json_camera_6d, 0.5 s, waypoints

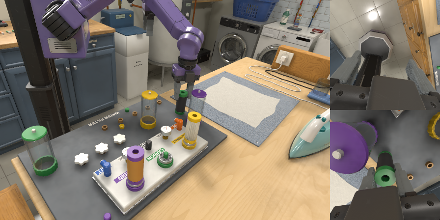R 68 -58 825, -8 82 56, -96 8 -26, 39. L -83 -383 1013, -9 82 56, 22 57 -79, 94. Base. Camera 509, 8 -82 -56
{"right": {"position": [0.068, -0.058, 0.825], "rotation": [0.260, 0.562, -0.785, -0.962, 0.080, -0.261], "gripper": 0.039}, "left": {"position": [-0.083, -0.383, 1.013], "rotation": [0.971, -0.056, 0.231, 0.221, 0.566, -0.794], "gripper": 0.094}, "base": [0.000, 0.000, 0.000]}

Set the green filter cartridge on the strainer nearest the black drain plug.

{"right": {"position": [0.038, -0.090, 0.724], "rotation": [0.260, 0.561, -0.786, -0.962, 0.080, -0.261], "gripper": 0.033}, "left": {"position": [-0.083, -0.383, 1.013], "rotation": [0.971, -0.057, 0.230, 0.221, 0.566, -0.794], "gripper": 0.094}, "base": [0.000, 0.000, 0.000]}
